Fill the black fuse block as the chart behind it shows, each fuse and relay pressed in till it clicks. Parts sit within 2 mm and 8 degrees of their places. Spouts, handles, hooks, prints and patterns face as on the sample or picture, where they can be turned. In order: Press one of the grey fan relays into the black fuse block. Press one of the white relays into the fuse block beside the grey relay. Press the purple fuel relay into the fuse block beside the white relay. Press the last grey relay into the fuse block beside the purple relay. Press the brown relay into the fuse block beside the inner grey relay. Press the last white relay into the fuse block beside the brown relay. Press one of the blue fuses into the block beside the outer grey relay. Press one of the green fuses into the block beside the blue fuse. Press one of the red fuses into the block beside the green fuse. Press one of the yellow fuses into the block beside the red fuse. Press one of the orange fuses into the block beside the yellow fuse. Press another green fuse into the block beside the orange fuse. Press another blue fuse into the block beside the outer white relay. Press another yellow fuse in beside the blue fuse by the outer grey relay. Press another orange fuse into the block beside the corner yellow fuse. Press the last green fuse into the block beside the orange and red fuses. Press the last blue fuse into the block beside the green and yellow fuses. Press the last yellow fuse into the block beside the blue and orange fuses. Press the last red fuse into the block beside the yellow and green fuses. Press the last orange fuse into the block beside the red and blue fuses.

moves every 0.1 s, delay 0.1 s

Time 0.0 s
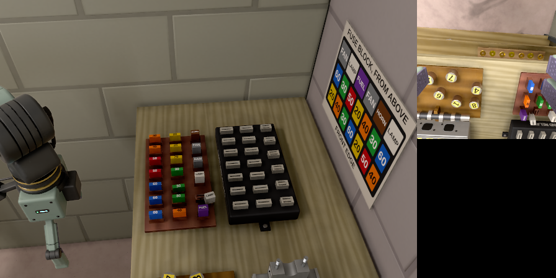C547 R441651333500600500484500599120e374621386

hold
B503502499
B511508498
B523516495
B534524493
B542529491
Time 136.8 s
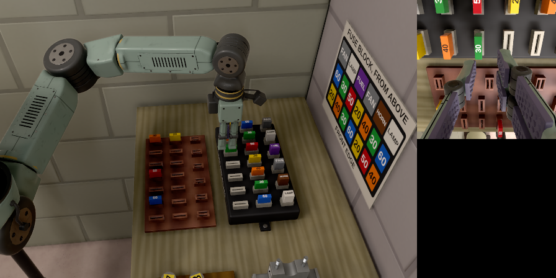C547 R507678410500600501510501401024e422633427

R458501468499500500500
R459502468
R458503467
R459506467
R459509468
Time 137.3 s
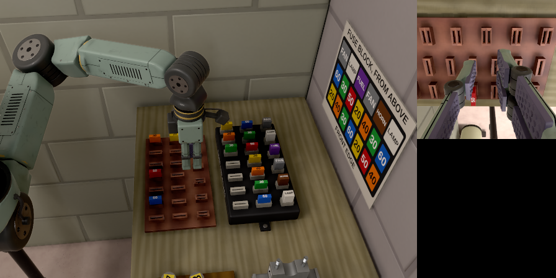C547 R487679395501600500510500401024e405633429

R461511470
R465513473
R474514479
R481515485
R490512491
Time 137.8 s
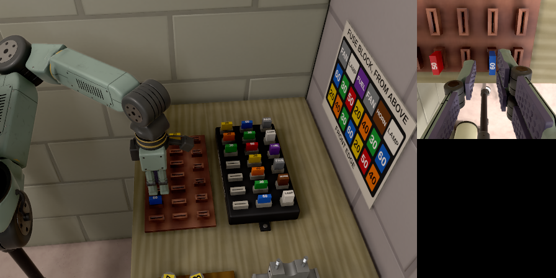C547 R471686383500600500510500401024e394634429

R495509496
R498505499
hold
hold
hold
R501513500
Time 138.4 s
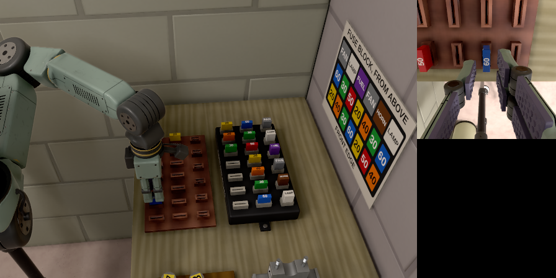C547 R470689382500600500510500401024e394636430

R501524500500500500476
R501520500
R500509500
R500502500
hold
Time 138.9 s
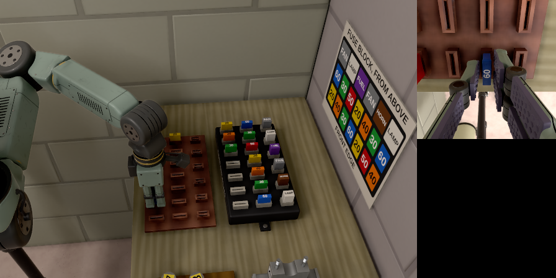C547 R470696382500600500510500401009e394639431

hold
hold
hold
R500499500
R500491500
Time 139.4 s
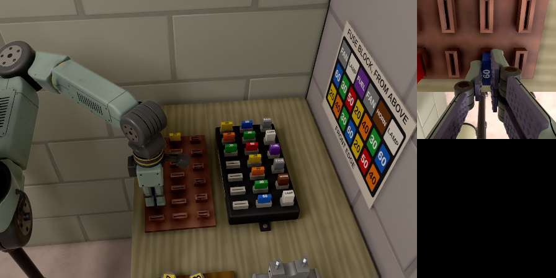C547 R470696382500600500510500401008e394639431

R502482501
R510476505
R519475511
R532478518
R542484523
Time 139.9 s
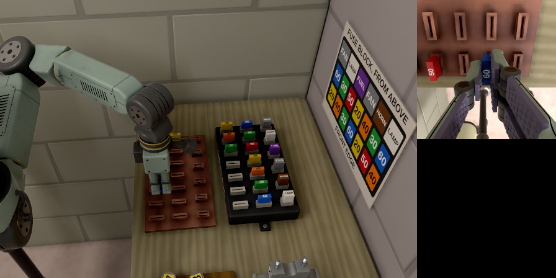C547 R478684386500600499510499401008e399634430

R547490525
R547494526
R547496526
R547499526
R543501524
